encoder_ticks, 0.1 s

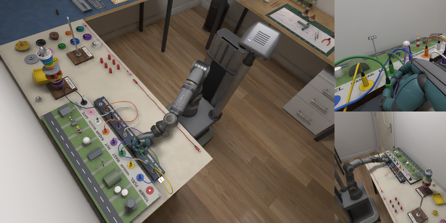R joints 5 2 25 110 -80 26 155, 578 127 43, 68 47 -56, 60 -80 7, 1, tips 16 29 90, 15 49 91, 5 38 53. Torso joints 231. Base. Camera 805 411 987, -43 -33 -84, -75 65 13
2102,2069,2338,3298,1139,2340,3806,1,16,29,90,15,49,91,5,38,53,231,0,0,2048

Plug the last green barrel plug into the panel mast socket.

2099,2067,2340,3303,1136,2344,3813,0,16,37,86,17,39,87,5,37,53,231,0,0,2048
